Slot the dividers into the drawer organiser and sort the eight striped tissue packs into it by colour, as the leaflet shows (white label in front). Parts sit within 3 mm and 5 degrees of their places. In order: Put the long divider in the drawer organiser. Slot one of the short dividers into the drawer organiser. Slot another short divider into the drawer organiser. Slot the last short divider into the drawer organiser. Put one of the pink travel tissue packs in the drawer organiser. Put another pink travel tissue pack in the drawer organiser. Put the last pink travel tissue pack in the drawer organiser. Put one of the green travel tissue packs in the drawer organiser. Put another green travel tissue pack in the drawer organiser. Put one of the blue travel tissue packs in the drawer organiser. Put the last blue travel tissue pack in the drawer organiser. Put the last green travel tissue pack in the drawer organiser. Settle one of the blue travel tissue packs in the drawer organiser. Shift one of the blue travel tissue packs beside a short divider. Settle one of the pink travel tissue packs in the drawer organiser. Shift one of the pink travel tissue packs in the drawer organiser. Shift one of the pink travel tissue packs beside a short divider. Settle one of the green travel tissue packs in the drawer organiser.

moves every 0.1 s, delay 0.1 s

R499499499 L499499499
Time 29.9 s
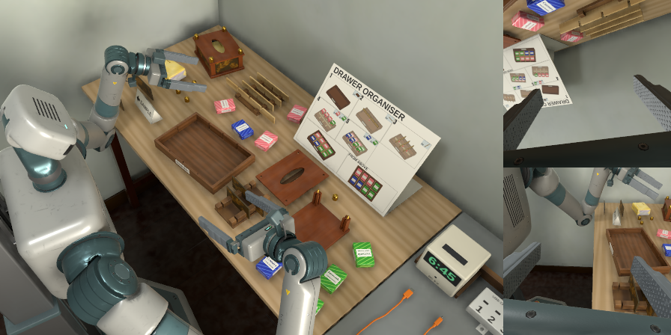C550 R484729408438534571578513562128e508770308 L461744548589540524475498597128e366794529

hold
L500501500500501500500
L500503501499502501500e490495504
L501507502498504502500e482491507
L501509503497506504500e473485513
L501512504496507504500e468481514
L501514506494508505500e463475517
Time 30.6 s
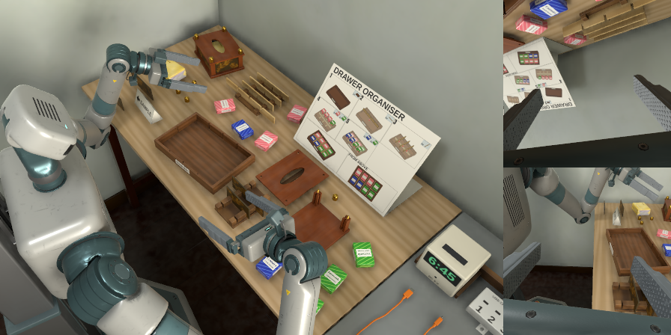C550 R484729408438534571578513562128e508770308 L462746549589542519479500598128e361792532

L500517508492508505500e459470517
L499517510490508505500e458465518
L497517512489506505500e457460518
L496515515488504504500e459455519
L495513518488503504500e462451519
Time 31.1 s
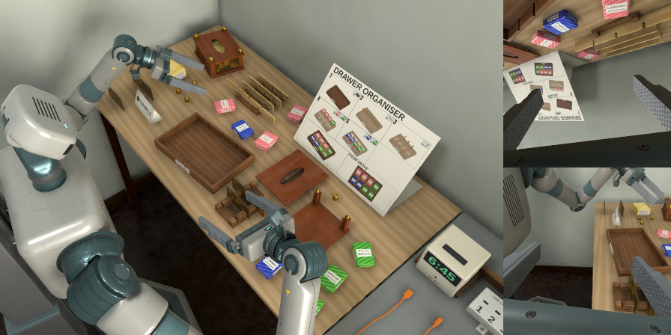C550 R484729408438534571578513562128e508770308 L462754553586551502491512599128e340774541

L495510521487501503500e467449518
L495507524488499503500e473448516
L496505526488496502500e478450514
L497503526490495502500e483452513
R499500499 L497502525491495501500e488457511
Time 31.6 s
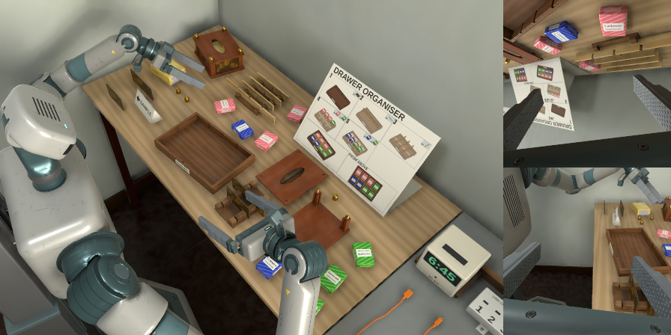C550 R484729408438534571578513562128e508770308 L460758564583555492489530595128e328753548

L498500523493495501500e491463509
L498499520495495501500e495470507
L499499514497496501500e496478505
L499498508e499484504
L499498504
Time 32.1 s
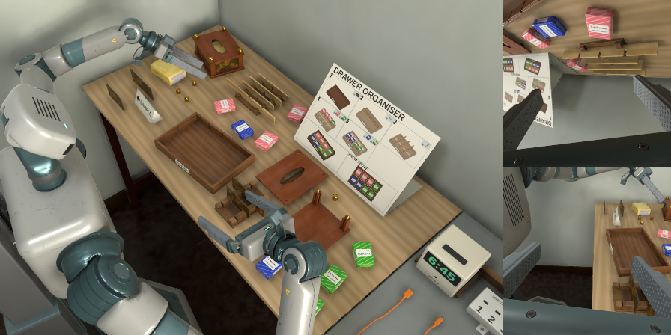C550 R484729408438534571578513562128e508770308 L460759572583555492483538591128e326742550

L499498501
hold
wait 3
L499498497
L498498497
hold
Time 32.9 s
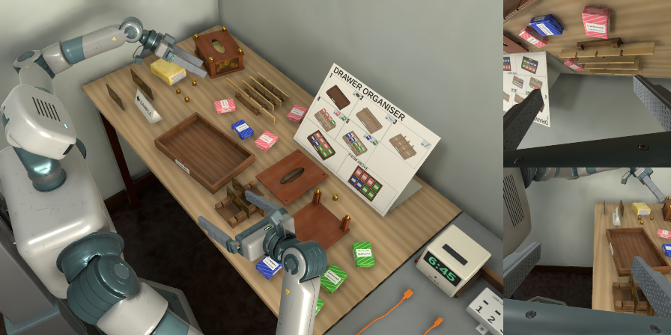C550 R484729408438534571578513562128e508770308 L460759573583555493482538591128e325740551

hold
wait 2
L500497498499500499500
L501496496498500499500
L502493493497500497500e501497501
L504490490495500496500e501497501
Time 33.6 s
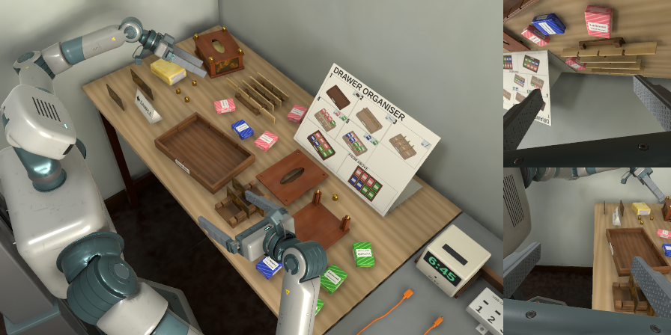C550 R484729408438534571578513562128e508770308 L460758572584554492483540590128e325740551

L506487488493501495500e500497501
L508483485491501493500e501497501
L509479483489501492500e500497501
L509476481487500491500e501497501
L510472481485500490500e500497501
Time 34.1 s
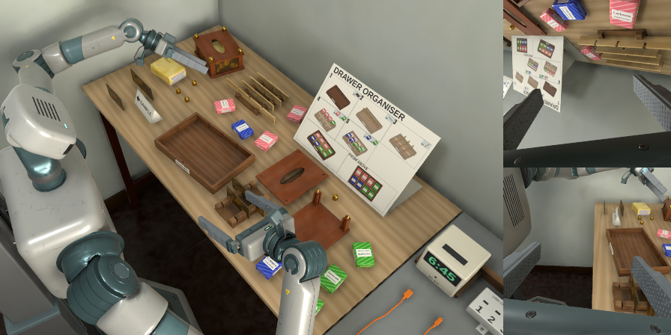C550 R484729408438534571578513562128e508770308 L463752567588546485487552584128e325740551

L510468481483500489500e500497501
L510464482482500488500e500497501
L510461483480499487500e501497501
L509459486478498487500e501497501
L508458490475497487500e501497501
